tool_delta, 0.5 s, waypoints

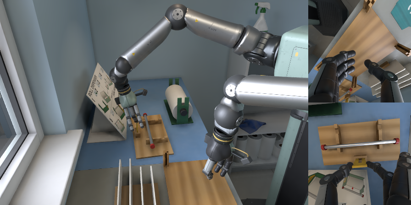R -106 620 978, 26 96 5, 15 1 -99, 30, tips 0 -24 144, 23 96 135, 0 23 146, -23 98 133. L 180 587 580, -6 99 8, -72 1 -69, 22, tips 0 21 145, 23 -19 146, 0 -19 147, -23 -19 147. Base. Camera 732, -1 48 87, 100 3 0

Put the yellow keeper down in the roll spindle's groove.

R505500482500499500486t500510497i500489507m500485495r500488508 L500500500500500500499t500499500i500500500m500500500r500500500 B500500500
